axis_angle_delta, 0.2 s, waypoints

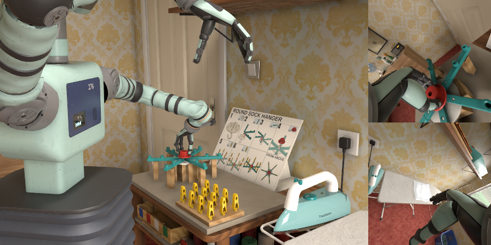R 453 -146 538, 0 0 -100, 100 0 0, 81, tips 13 -10 103, 18 89 104, 3 90 105. L 222 566 134, 0 0 -100, 85 -52 0, 28, tips 12 -17 104, 18 -56 105, 4 -59 105. Base. Camera 534 -905 567, -20 96 -20, 98 20 -3

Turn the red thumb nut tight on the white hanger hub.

right position: 0.0 0.0 0.0; rotation: 0.97 0.22 -0.05 0.1
left position: 0.0 0.0 0.0; rotation: -0.01 0.01 1.00 6.1; gripper: 3.1; thumb: 0.0 0.0 0.0; index: 0.0 -0.2 0.0; middle: 0.0 -0.2 0.0
